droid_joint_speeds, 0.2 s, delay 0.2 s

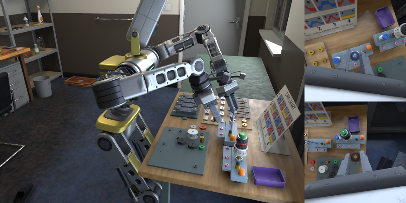R joints 131 67 -114 120 -86 72 38, 446 -252 280, 46 12 -88, 26 -96 0, 25. L joints 115 25 -119 103 -95 48 54, 510 42 180, 43 -23 -87, -47 -88 0, 25. Torso joints 358. Base. Camera 472 -1044 703, -29 86 -43, 95 32 -2

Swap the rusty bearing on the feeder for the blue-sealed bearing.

[0.00, 0.00, 0.00, 0.00, 0.00, 0.00, 0.00, 0.88, -0.07, -0.02, -0.04, -0.01, -0.10, -0.05, 0.06, 0.88, 0.000, 0.000, 0.000, 0.00]
